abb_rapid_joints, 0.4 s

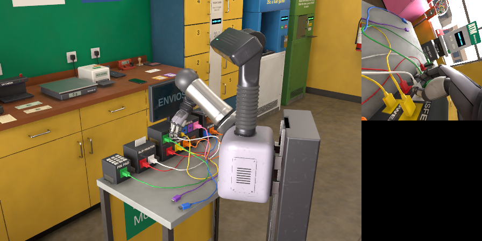R joints 129 13 -66 97 -107 94 11, 366 -421 970, 23 -4 -97, 36 93 5, 10, tips 15 30 104, 21 51 106, 6 54 106, -8 36 47. Torso joints 742. Base. Camera 21 1026 1617, 20 -91 -36, -98 -22 -1
MoveAbsJ [129.5,13.2,-66.5,97.2,-107.2,93.9,10.6], vmax, fine, tool0;
g_MoveTo 9.9;
Set_thumb [15.4,30.4,103.9];
Set_index [21.3,51.4,106.0];
Set_middle [5.9,54.5,106.2];
Set_ring [-8.2,36.0,46.8];
Set_torso [741.5];
Set_base [0.0,0.0,0.0];

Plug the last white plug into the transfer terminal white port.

MoveAbsJ [130.6,11.1,-67.1,102.5,-104.3,91.4,12.0], vmax, fine, tool0;
g_MoveTo 0.0;
Set_thumb [15.6,47.9,97.0];
Set_index [19.0,40.7,102.8];
Set_middle [5.0,44.1,101.6];
Set_ring [-8.2,35.3,47.5];
Set_base [0.2,-0.2,0.0];
